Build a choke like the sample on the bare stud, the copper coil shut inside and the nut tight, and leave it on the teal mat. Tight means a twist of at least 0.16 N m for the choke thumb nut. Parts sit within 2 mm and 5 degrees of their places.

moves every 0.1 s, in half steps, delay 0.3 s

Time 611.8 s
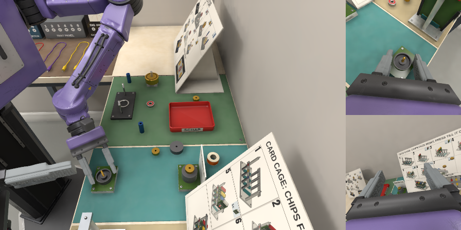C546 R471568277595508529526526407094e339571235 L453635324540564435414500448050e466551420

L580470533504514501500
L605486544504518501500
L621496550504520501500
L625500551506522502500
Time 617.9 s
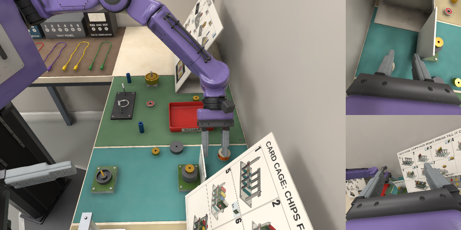C546 R471568277595508529526526407094e339571235 L529632339502575433400500497044e465548410

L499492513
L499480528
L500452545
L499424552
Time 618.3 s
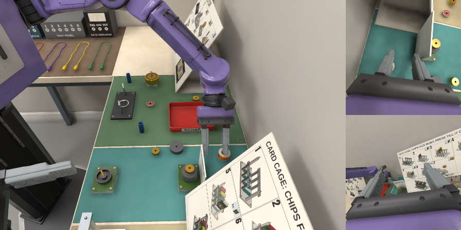C546 R471568277595508529526526407094e339571235 L529631339502575433400500498044e465548411

L500396540
L498386520
L499402502
L499430492
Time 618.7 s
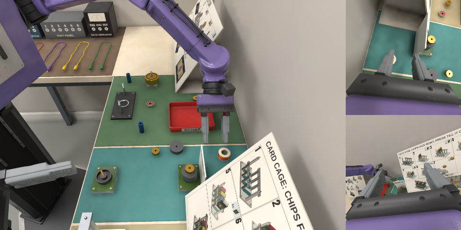C546 R471568277595508529526526407094e339571235 L529621347502574433400500497044e463539417

L499462492
hold
hold
hold
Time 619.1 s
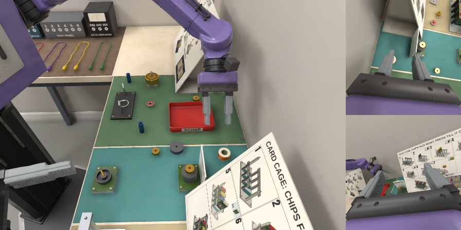C546 R470568277595508529526526407094e339571235 L529608347502575433400500497044e461531418

hold
L505512497500492500510
L511524496500484500500
L517538496502472501500
L520544496502462501500
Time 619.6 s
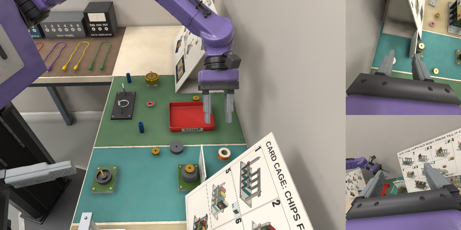C546 R471568277595508529526526407094e339571235 L529607347502575433400500498044e460531418

L521546497502458501500
L520544496501454498500
L518542497503456500500
L518542497503454500500
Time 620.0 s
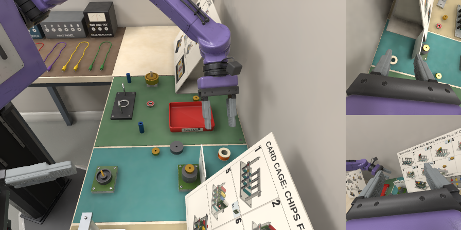C546 R471568277595508529526526407094e339571235 L532613346511575435402499482054e461531416

L520540499503454500500
L520542496503454500500
L520544496503456500500
L518546495502456501500
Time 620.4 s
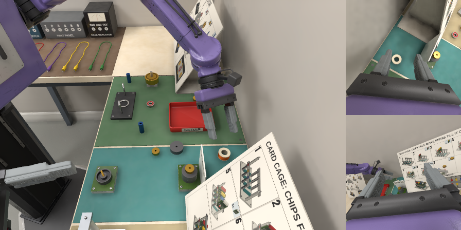C546 R471568277595508529526526407094e339571235 L535620345527576440409499458054e460531412

L518544495500462500500
L517538493501468498500
L511524494501480498500
hold
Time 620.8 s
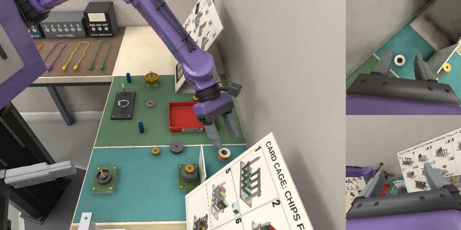C546 R471568277595508529526526407094e339571235 L538628345540577450423499436054e460533404

hold
L500500500
hold
hold
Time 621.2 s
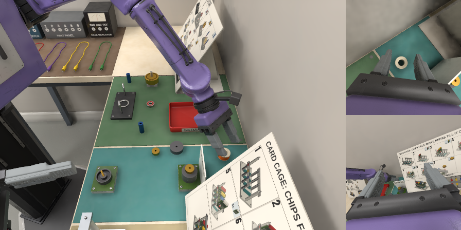C546 R471568277595508529526526407094e339571235 L540632344546577455431500428054e459535400

L500506500
L499516502
L499530502
L499542502
L499540502
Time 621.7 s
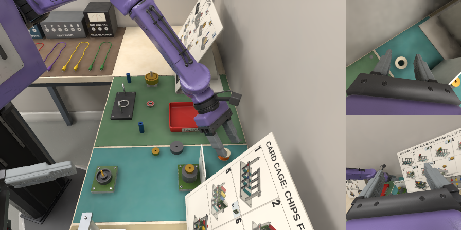C546 R471568277595508529526526407094e339571235 L540632344546577455431500428054e459536401

L499532502
hold
L499508502
L500502500
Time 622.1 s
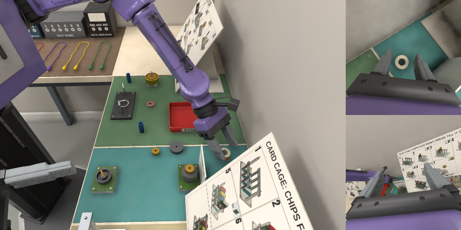C546 R471568277595508529526526407094e339571235 L540639344546577455430500428054e461541401

L500500500500500500471
hold
L500500500
hold
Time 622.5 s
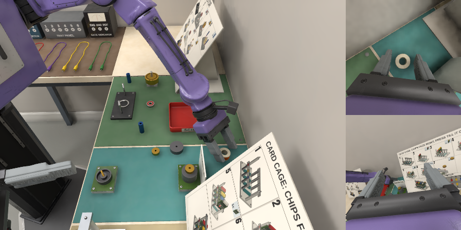C546 R471568277595508529526526407094e339571235 L540640344546577455431500428054e461542402

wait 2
L489494509
L475488523
L447474539
L418466551500504500500
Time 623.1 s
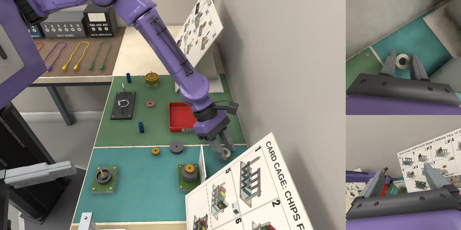C546 R471568277595508529526526407094e339571235 L539640344546577455431500428034e461541402

L391458545499506502500
L375458534499508502500
L366460513499508502500
L361464498500508500500e474452557
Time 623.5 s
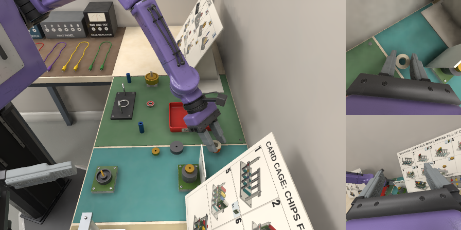C546 R471568277595508529526526407094e339571235 L529635351546576455430500429034e461532416

L360470484502508501500e475456534
L360474475502510501500e478462516
L362478466502510501500e483470501
L364480458500510500500e485474487
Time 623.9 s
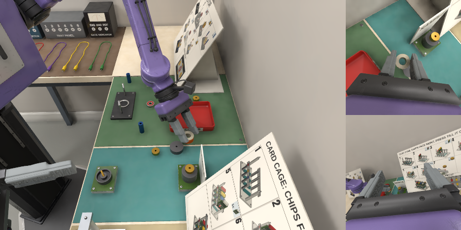C546 R471568277595508529526526407094e339571235 L507629352544576453427500432034e457524427

L367482452500510500500e487478473
L369484446500508500500e489480455
L371488440500508500500e491484441
L374490434499508502500e490488427
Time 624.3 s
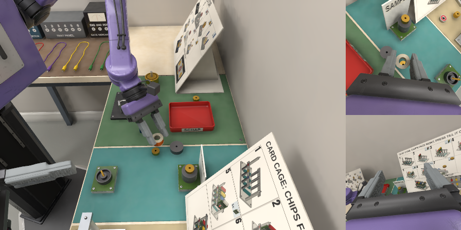C546 R471568277595508529526526407094e339571235 L484625346542576451423500436034e455519426

L380494427499508502500e488494417
L392498423499506502500
L419504432
L450506445500504500500
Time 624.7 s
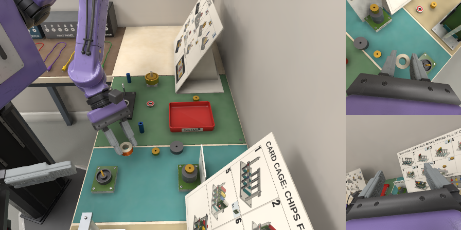C546 R471568277595508529526526407094e339571235 L464623335539576449421500439034e453517416

L477506466
hold
hold
hold
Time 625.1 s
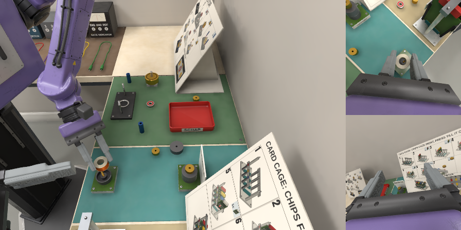C546 R470568277595508529526526407094e339571235 L453624325538577448419500441034e451518404

hold
hold
hold
L502502501
L502506501
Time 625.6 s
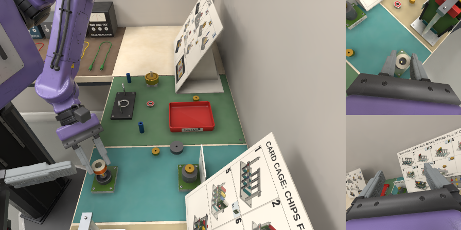C546 R471568277595508529526526407094e339571235 L453625324538576448419500441034e451519404

L500510500
L500512500
L500514500
L500514500
L500514500
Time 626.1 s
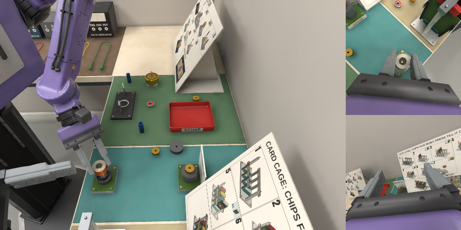C546 R471568277595508529526526407094e339571235 L453626324538577448419500441034e452520403

L500514500
L500514500
L500514500
L500514500
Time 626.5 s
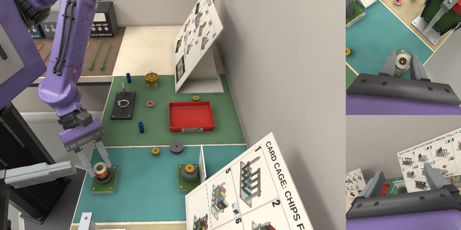C546 R471568277595508529526526407094e339571235 L453628324538576448419500441034e453522402

L500514500
L499514502
L499514502
L499512502
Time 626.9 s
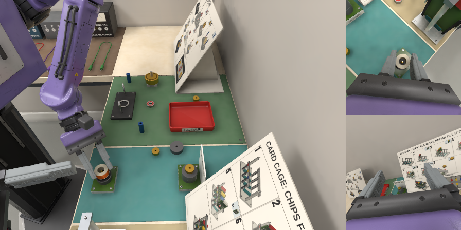C546 R471568277595508529526526407094e339571235 L453631324538576448419500441034e454524401

L500510500
L500510500
L500512500
L500512500
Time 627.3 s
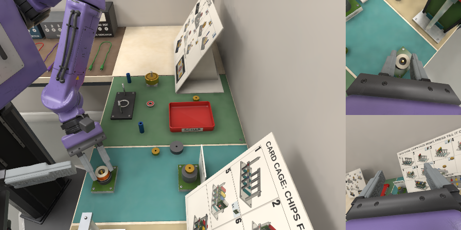C546 R471568277595508529526526407094e339571235 L453633324538576448419500441034e455526401

L500510500
hold
hold
hold
